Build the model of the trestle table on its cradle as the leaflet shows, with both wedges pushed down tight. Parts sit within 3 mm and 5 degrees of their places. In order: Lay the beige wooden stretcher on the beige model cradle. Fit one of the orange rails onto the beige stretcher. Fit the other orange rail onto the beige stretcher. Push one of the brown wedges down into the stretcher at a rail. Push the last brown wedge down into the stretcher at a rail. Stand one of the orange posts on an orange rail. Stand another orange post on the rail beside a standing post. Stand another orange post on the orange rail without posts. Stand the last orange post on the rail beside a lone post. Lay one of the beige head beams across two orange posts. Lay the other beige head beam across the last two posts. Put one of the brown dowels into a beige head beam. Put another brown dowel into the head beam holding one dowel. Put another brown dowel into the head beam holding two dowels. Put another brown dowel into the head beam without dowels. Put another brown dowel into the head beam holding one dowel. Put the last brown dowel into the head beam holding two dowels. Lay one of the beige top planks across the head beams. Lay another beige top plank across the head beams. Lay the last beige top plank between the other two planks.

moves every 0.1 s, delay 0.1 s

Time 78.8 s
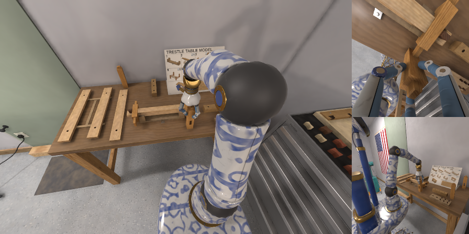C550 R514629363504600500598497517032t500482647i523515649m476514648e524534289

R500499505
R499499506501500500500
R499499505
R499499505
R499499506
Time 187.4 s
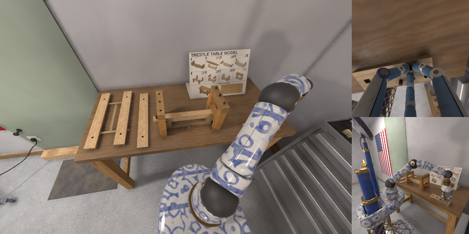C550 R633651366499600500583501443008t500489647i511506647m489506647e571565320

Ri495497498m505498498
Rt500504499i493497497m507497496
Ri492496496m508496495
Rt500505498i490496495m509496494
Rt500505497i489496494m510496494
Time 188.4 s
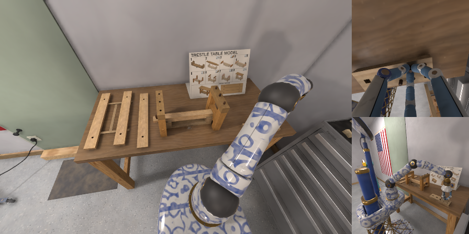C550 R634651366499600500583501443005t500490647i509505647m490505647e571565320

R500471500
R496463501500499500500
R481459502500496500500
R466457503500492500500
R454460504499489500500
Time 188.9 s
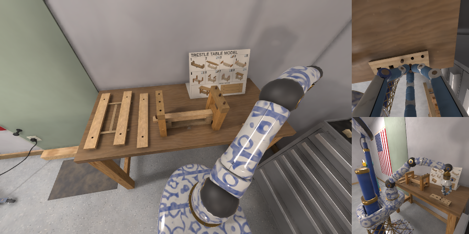C550 R630635367500600501584501446005t500490647i509505647m490505647e567558317

R448466505499488501500
R445468505499487501500
R444468504499487500500
R444468505500487501500
R445468506500487501500
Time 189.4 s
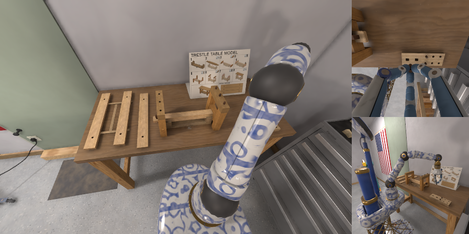C550 R602615369501600501594500467005t500490647i509505647m490505647e549543307

R446469505499487501500
R445471505499488501500
R447474505499488501500
R448478505499488501500
R449482505500488500500
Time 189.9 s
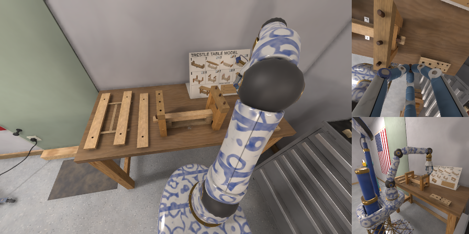C550 R572599372500600500600500490005t500490647i509505647m490505647e538537298

R450485505500488500500
R453489505500489501500
R456492505499489501500
R457495504499490501500
R458497504500491501500
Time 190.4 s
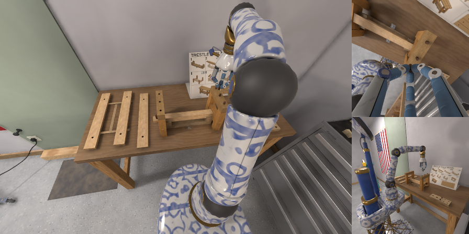C550 R545591374501600500599499513005t500490647i509505647m490505647e531535294

R461498504500491500500
R463499503500491500500
R465501503500492501500
R466502503500492501500
R467503503500492500500
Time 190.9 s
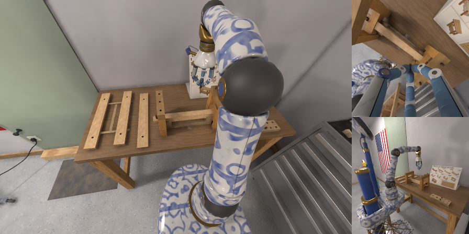C550 R523590376500600500596500529005t500490647i509506647m490505647e527535295

R468503503500492500500
R468503503500492501500
R468504503500493501500
R467503503501493500500
R467503503501492500500
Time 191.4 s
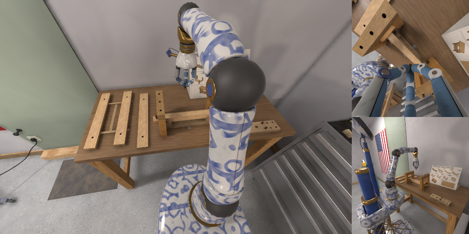C550 R505592377500600500590500543005t500490647i509506647m490505647e522537298

R468503503500492500500
R468503503500492501500
R467504503500492501500
R468503503500493500500
R468503503500493500500
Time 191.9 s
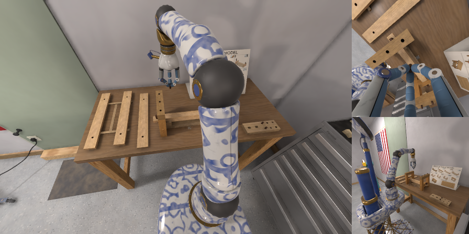C550 R487594379500600500582500557005t500490647i509506647m490505647e516540304

R470505502500493500500
R480510502500495500500
R490513501500497501500
R497509500
hold
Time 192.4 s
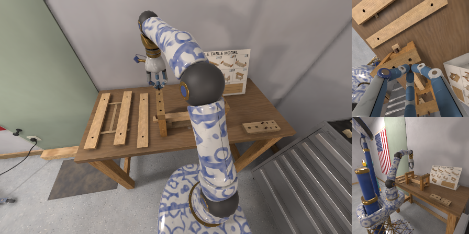C550 R474599380501600500576500565005t500490647i509506647m490505647e511544308

hold
hold
R500500500
R500502500
R500505500
R500506501
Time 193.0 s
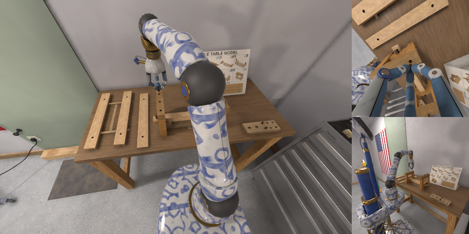C550 R474600380500600500576500565005t500490647i509506647m490505647e511544308

R500505500
R500505500
R500505500
R500505500
R500504500
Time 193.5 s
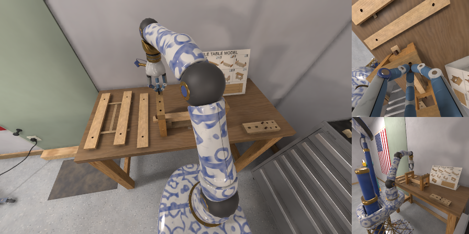C550 R474603380500600500576500565005t500490647i509506647m490505647e511544308

R500503500
R500504500
R500505500
R500505500
R500505500
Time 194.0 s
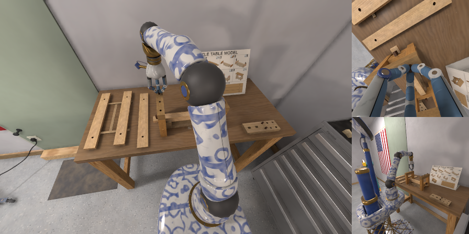C550 R474605380500600500576500565005t500490647i509506647m490505647e511544308

R501505500
R501504500
hold
hold
Rt500501500i500499500m501500500
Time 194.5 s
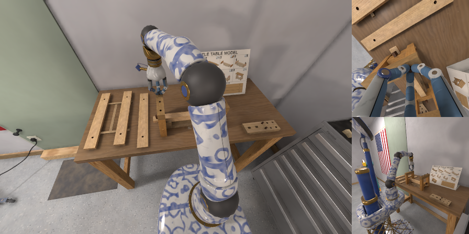C550 R474608380500600500576500565005t500490647i509506647m490505646e511544308

Rt500501500i499500500
Rt500499500i500501500m500500499
Ri500501499m499500499
Rt500498499i501501499m499501499
Rt500497500i502501500m498501500
Rt500494500i506503500m495503500
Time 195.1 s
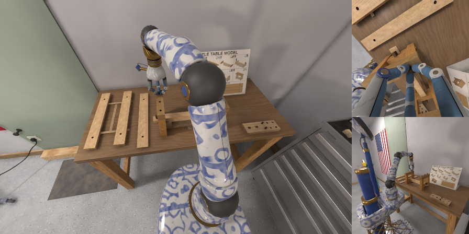C550 R474608380500600500576500565009t500488647i511507647m488506646e511544308

R500498499t500493500i506503500m495503500
R505490499500501500500t500495500
R513482498500503500500t500498500
R532483495500508500500
R550488492500512500500
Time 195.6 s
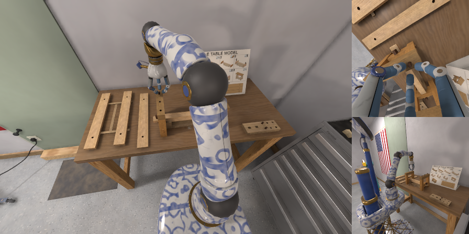C550 R477604380500600500577500563022t500481647i517510647m483509646e512543307

R560490491500515500500
R563490490500516500500
R564490490499515500500
R564490489499515499500
R564492490500516499500
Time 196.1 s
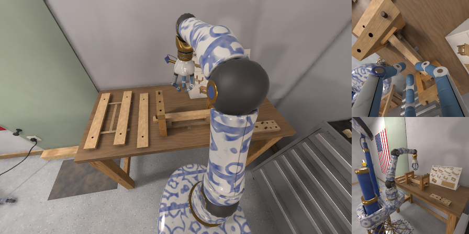C550 R508598375499600500591501540023t500480647i517510647m483509646e524535295

R564494489500516499500
R564499489499516499500
R564504490499516499500
R563509490500515499500
R562513490500515499500
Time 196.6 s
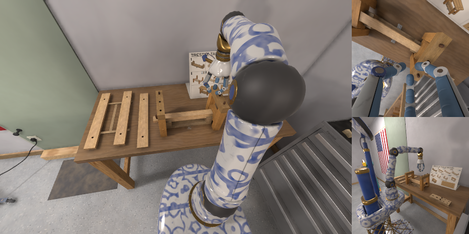C550 R544596369499600500599501510023t500481647i517510647m483509646e531533289

R561517490500515499500
R560522491500515499500
R558526491500514499500
R557529491500514499500
R557531491500514499500e521510518
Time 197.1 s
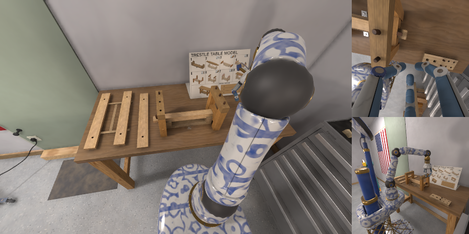C550 R578607364499600500598501482023t500481647i517510647m483509646e538535294

R556531491500513499500
R556531491500513499500
R555532492500513499500
R553533493501513499500
R549534493501512499500
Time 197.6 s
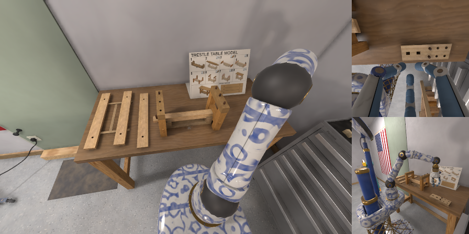C550 R609624359499600499590500457023t500481647i517510647m483509646e551543306

R536536494500509499500
R523538497500505499500
R511532500501502499500
R503523501501501499500
R499513501
